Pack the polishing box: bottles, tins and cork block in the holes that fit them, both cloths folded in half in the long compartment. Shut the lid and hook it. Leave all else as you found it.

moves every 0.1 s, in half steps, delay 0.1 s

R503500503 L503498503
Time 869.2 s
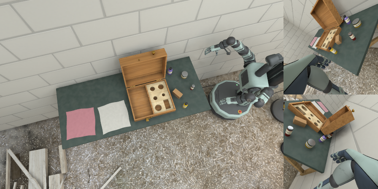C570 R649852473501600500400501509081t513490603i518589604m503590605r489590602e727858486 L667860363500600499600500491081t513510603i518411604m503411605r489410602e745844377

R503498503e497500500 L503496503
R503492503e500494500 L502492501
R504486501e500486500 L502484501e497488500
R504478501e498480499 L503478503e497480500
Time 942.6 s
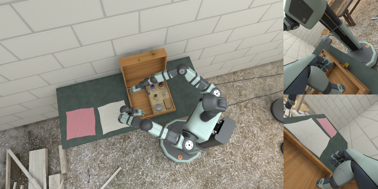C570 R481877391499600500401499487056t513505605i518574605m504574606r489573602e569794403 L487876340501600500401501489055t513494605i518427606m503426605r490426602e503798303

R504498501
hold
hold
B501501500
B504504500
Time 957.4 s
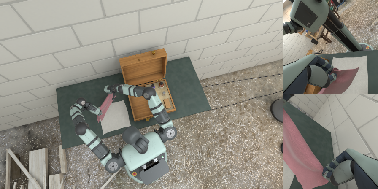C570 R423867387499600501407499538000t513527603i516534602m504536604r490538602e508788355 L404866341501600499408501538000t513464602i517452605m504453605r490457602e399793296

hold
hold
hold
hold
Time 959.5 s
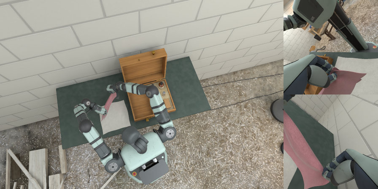C570 R430867390499600501403499525000t513527603i516534602m504536604r490538602e515787358 L417867341502600499404502527000t513464602i517452605m504453605r490457602e411784300

R574498516500466500500 L635498509502466501500
R573498515501466498500 L630498511501466498500
R571498514501466498500 L631498513501466498500e556470491
R566500510500468500500 L625498514501468498500e536476488
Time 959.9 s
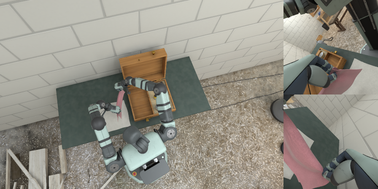C570 R446867394498600501400498501000t513527603i516534602m504536604r490538602e527787361 L446866343501600499400501502000t512464602i517452605m504452605r490457602e431774301

R562500509500472500500 L615498514501470498500e523482488
R550498505500478500500 L591498512501476498500e512492494
R536498503500484500500 L565496509500484500500e504498498
R517498498501490498500 L533498504500492500500i500507498
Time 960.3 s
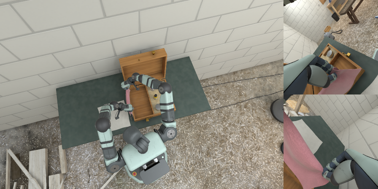C570 R460867396498600500402498480000t513527603i516534602m504536604r490538602e535787362 L470867347501600500402501480000t512464602i517452605m504452605r490457602e438769298

R504500498 L510498500501496498500
L498498496
hold
hold
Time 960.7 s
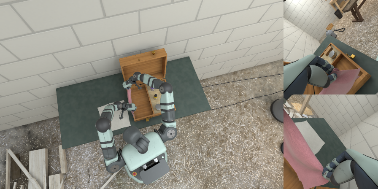C570 R462867397499600501403499475000t513527603i516534602m504536604r490538602e536787363 L475866347502600500403502476000t512464602i518452606m504453605r490457602e438769298

Lr500501500
R498496496
L497498497
hold
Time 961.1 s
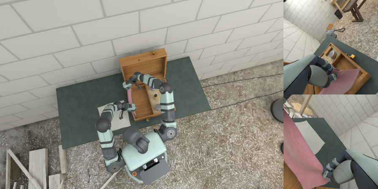C570 R462867397499600501403499476000t513527603i516534602m504536604r490538602e536787362 L475866347502600500403502476000t512464602i518453606m504453605r490458602e438769298

hold
hold
hold
hold
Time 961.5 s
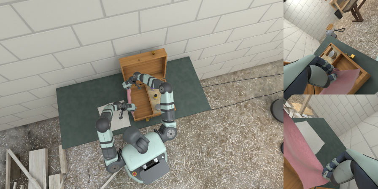C570 R462867397499600501403499476000t513527603i516534602m504536604r490538602e535787362 L474866347502600500403502476000t512464602i518453606m504453605r490458602e438769298

hold
hold
hold
hold
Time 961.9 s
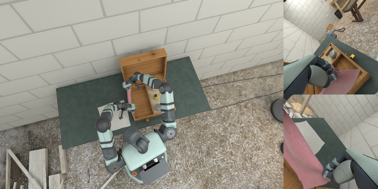C570 R462867397499600501403499476000t513527603i516534602m504536604r490538602e535787362 L474866347502600500403502476000t512464602i518453606m504453605r490458602e438769298

hold
hold
hold
hold
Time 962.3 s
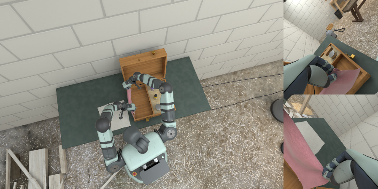C570 R462867397499600501403499476000t513527603i516534602m504536604r490538602e535787362 L474866347502600500403502476000t512464602i518453606m504453605r490458602e438769298

hold
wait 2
R530500504 L529500506e497508507
R561500514 L563500515e506516515
R585500523500498500500 L588500522502498501500e510522523
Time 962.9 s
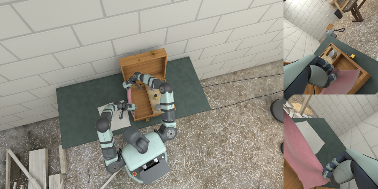C570 R464867397499600501403499476000t513527603i516534602m504536604r490538602e537787362 L476866348502600500403502476000t512464602i518453606m504453605r490458602e438769298

R592500523 L596500524e509528528
R586500521 L589500523e507532529
R576500518 L575500519e509536528
R567500516 L567500516e511536527
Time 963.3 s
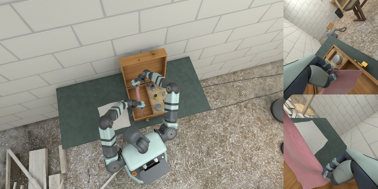C570 R482867403499600500403499475000t513527603i516534602m504536604r490538602e548786362 L495867353501600500403501476000t512464602i518453606m504453605r490458602e440774303

R563506515 L565504515e514540530
R552524512 L552522512500498500500e509548533
R538544507 L536544506e503556534
R519556502 L517558504e496558530
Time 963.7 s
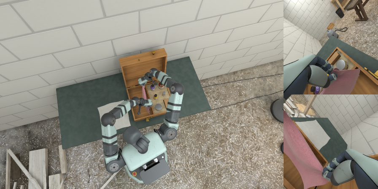C570 R496869406499600500403499475000t513527603i516534602m504536604r490538602e555788361 L509869357501600500403501475000t512464602i518453606m504453605r490458602e442782309

R504562498 L503562500e491558526
R491562495 L491562495e485554521
R482558493 L481560492
R470550489 L469552488
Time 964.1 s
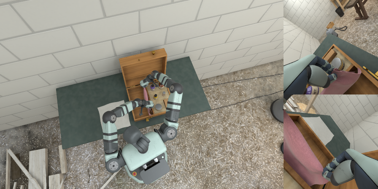C570 R498883407499600500403499475000t513527603i516534602m504536604r490538602e554795364 L511882358501600500403501475000t512464602i518453606m504453605r490458602e441794314

R460544486 L460546486
R453540485 L453542485
R453540485 L451542484
R453542485 L451542484
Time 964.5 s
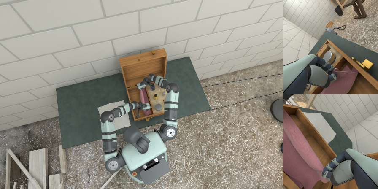C570 R490893405499600500403499475000t513527603i516534602m504536604r490538602e548801368 L503892356501600500403501475000t512464602i518453606m504452605r490458602e436799316

R453542485 L453542485
R453540485 L453542485
R454538483 L453542485
R457534486 L457536486
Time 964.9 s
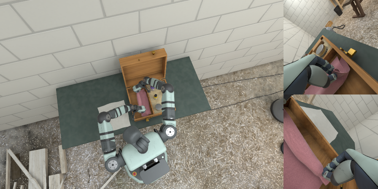C570 R480902402499600500403499474000t513527603i516534602m504536604r490538602e540808370 L493902353501600500403501475000t512464602i518453606m504452605r490458602e430804316

R466530488 L466530488
R479516491 L481518492
R494504495
hold
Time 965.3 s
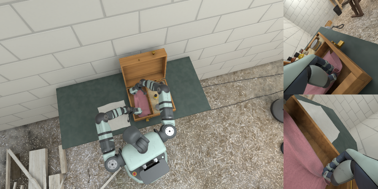C570 R473909400499600500403499474000t513526603i516534602m504536604r490538602e534813370 L486908351502600500403502475000t512464602i518453606m504452605r490458602e426807315

hold
hold
Rr500501500 L497498497t501496499
R500498497t501504499i500503501m499504500r499505500 Lt501499500i500503498m500500499r500497500
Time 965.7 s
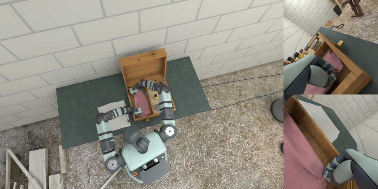C570 R473909400499600500403499475000t513526603i516534602m504536604r490538602e534813370 L486908351501600500403501475000t512464602i518453605m504453605r490458602e426807315

R500496497t500500501i501511503m499512501r500508500 L500496497t501506501i500497499m500496500r500491500
Rt500498501i501518503m499516501r499518502 Lt500511502i500493500m500493501r500492499
R500494497t500497501i501518502m500511500r500513501 L500494497t500511502i500493501r500491500
R498492496i501513501m500509501r500507499 L498492496r500494500
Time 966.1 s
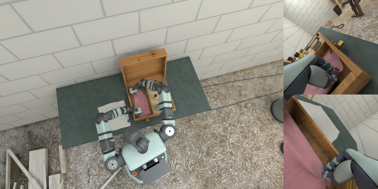C570 R473908400499600500403499475005t512526604i517542605m503546605r489547603e534813370 L486908351501600500403501475008t513470603i518450605m504449605r490451602e425807315

R488478493i500506500r501502499 L487478494t500503501
R473462489t500501500m500502500r500500499 L476462491i500499500r500498500e476472485
R461442481t500497500i500503499m500505500r500504500 L465442482t500504500i500496500m500496500r500495500e465458477
R453434472t500494500i500507500m500511500r500507500e492466494 L456434472t500507500i500492500m500492500r500492500
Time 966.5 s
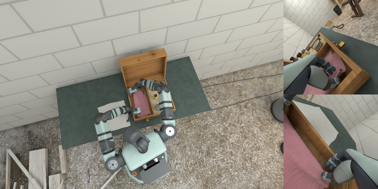C570 R471904400499600500403499475016t512524604i517554606m503552605r490555602e534810370 L484904351501600500403501475019t512477605i518445606m504446605r490445602e423803314

R433452459500498500500t500490500i500510500m500514500r500510500e474476491 L436454458t500511500i500490500m500490500r500490500
R416480448t500489500i500511500m500511500r500510500 L418482446t500512500i500489500m500489500r500489500
R403496442t500489500i500511500m500510500r500511500 L406494442t500512500i500489500m500489500r500489500
R402498443t500490500i500509500m500508500r500509500 L403498442r500492500
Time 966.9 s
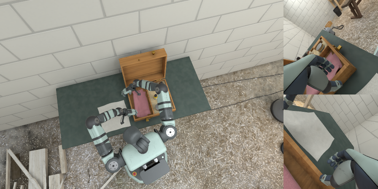C570 R457895392499600500404499474037t512515604i517564605m503566605r489565602e528804368 L471894343501600501403501475039t512486605i518435606m504435606r490434602e412793305

R403498442500498500500 L407496440
R406498442 L408496438
R412496444 L415496443500498500500
R419496450 L422498450
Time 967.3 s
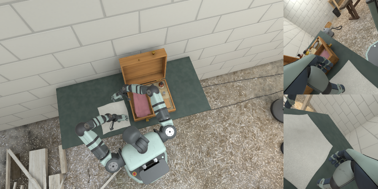C570 R436895380499600500404499473055t512506604i517573605m503573605r489573602e513805364 L450894331501600501403502474054t512494605i518427606m504428606r490427602e399789294

R438498462 L439498461
R457498473 L457498473
R480498486499498502500 L480498486
R497498495 L497498495
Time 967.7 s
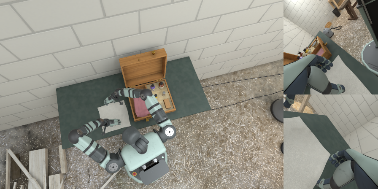C570 R422895372499600500404499473055t512505604i517573605m503573605r489573602e503808359 L436894323502600501404502473055t512494605i518427606m504427606r490427602e393787284

hold
hold
hold
hold
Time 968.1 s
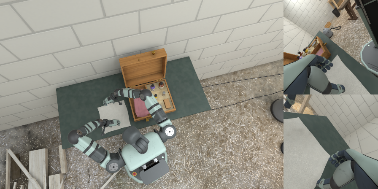C570 R421895371499600499404498472055t512505604i517573605m503573605r489573602e502808359 L435893322501600501404502474055t512494605i518427606m504427606r490427602e392787283

R503498500
R504498501 L502500501
hold
hold
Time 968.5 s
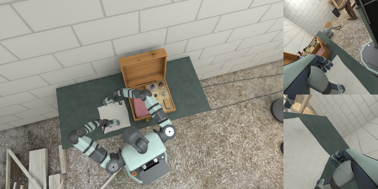C570 R421895371499600500404498472055t512505604i517573605m503573605r489573602e502808359 L435894322501600501404501474055t512494605i518427606m504427606r490427602e392787283

L504498498
hold
R503510500 L501510498
R502532501500502500500 L500534500e490530512
R500552503 L497554500
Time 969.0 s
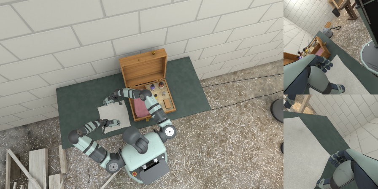C570 R421896372498600500404498472055t512505604i517573605m503573605r489573602e502809359 L435895322501600501404501474055t512494605i518427606m504427606r490427602e392787284

R500562503 L497564500500502500500
R500556500 L498560499
R501544498 L501548498
R504530498 L503534497
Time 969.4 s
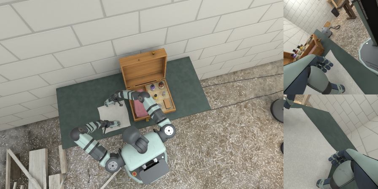C570 R421909372499600499404499473055t512505604i517573605m503573605r489573602e499818359 L435908322502600500403502474055t512494605i518427606m504427606r490427602e391798289

R505522497 L503524497
R504514498 L503514500
hold
hold
